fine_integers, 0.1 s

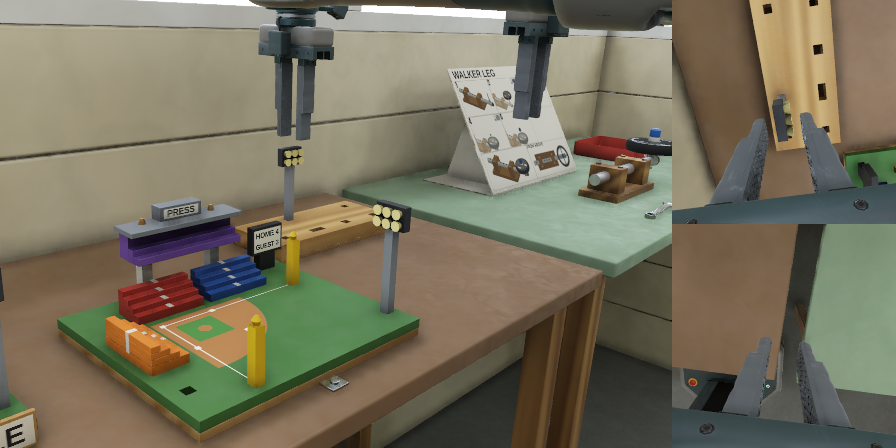R 429 -258 232, 0 0 -100, -9 -100 0, 28. L 727 -18 185, 0 0 -100, -100 9 0, 35. Base. Camera -19 803 367, 59 -75 -29, -78 -63 4
42944,-25819,23229,-31377,1345,-3,2756,72668,-1831,18464,-21199,23182,-13,3481,0,0,0

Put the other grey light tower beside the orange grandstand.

42927,-25640,23221,-31382,1346,-29,2756,72748,-1584,18455,-21199,23176,-27,3481,5,-4,-3
